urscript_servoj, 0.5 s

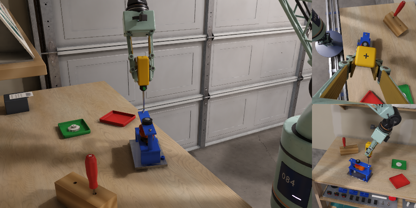R joints 56 29 103 21 66 -141, 474 -472 1158, 12 40 -91, 96 -29 -1, 41. Torso joints 167. Camera 932 542 1482, -42 -83 -37, -89 45 0
servoj([0.9839, 0.5001, 1.8007, 0.3578, 1.1582, -2.4551])
rq_move(196)
set_torso([0.167])

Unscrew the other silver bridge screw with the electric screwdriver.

servoj([0.9818, 0.5008, 1.8086, 0.3567, 1.1422, -2.4571])
rq_move(209)
